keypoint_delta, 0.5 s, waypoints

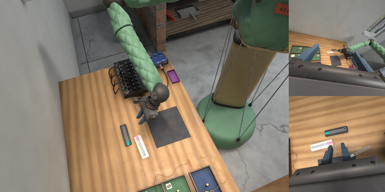R -94 956 485, -50 84 -19, -33 1 94, 26. L 381 464 179, -93 32 18, 9 -29 95, 110. Camera 1896, -6 83 55, 100 8 0

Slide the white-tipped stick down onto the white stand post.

R493511512479507586541506585 L500500500
